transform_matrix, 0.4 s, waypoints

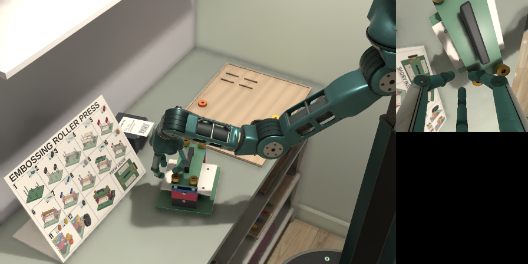R 570 -253 142, 0 0 -100, -3 100 0, 32, tips 0 -25 152, 20 11 151, -22 13 152. Base. Camera 963 876 1303, -30 -70 -65, -92 39 1
matrix: -1.000 -0.027 0.004 0.570 -0.027 1.000 -0.003 -0.253 -0.004 -0.003 -1.000 0.142; gripper: 0.032; thumb: 0.000 -0.025 0.152; index: 0.020 0.011 0.151; middle: -0.022 0.013 0.152
base: 0.000 0.000 0.000

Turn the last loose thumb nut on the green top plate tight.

matrix: -1.000 -0.027 -0.001 0.561 -0.027 1.000 -0.001 -0.226 0.001 -0.001 -1.000 0.141; gripper: 0.035; index: 0.023 0.013 0.152
